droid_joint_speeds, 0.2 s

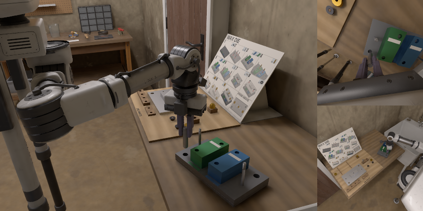R joints 96 95 -81 117 98 -96 -22, 583 -262 109, 0 -1 -100, 69 -72 1, 15. Torso joints 614. Base. Camera 305 -868 519, 28 86 -43, 94 -33 -5

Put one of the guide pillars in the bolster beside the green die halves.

[0.05, -0.19, -0.16, 0.05, -0.16, 0.12, -0.08, 1.00, 0.000, 0.000, 0.000, 0.00]
